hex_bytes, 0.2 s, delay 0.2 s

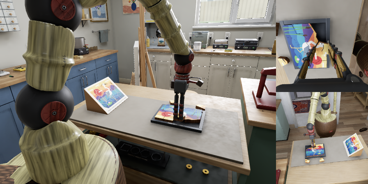R 192 426 757, 0 100 0, -42 0 -91, 48. Base. Camera 1359, -1 38 93, 100 3 0

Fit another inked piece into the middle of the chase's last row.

7ED7EA838800800800B5A800800800
